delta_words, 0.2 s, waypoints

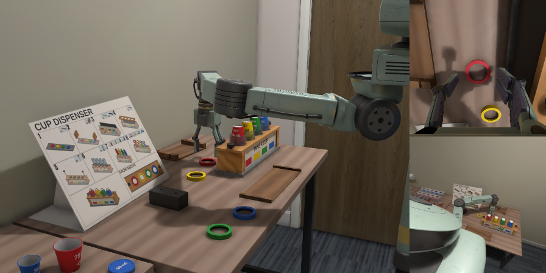R 6 456 1486, -1 100 0, 86 0 -52, 78. Base. Camera 507, 0 26 96, 100 1 0

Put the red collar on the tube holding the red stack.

R down 7 tipaway 0 B500500500
